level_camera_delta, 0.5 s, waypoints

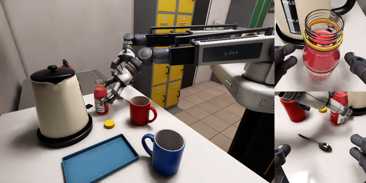R -63 240 707, -7 54 -84, -100 -1 8, 96, tips 0 -57 146, 12 56 147, -12 56 147. L -138 282 528, -73 57 -38, -46 0 89, 77, tips 0 48 146, 12 -47 147, -12 -45 147. Camera 364, 1 44 90, 100 -2 0

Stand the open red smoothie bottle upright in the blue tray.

R500500500500500500501t500500500i500501500m500500500 L498501498500500500486t500495500i500509500m500509500
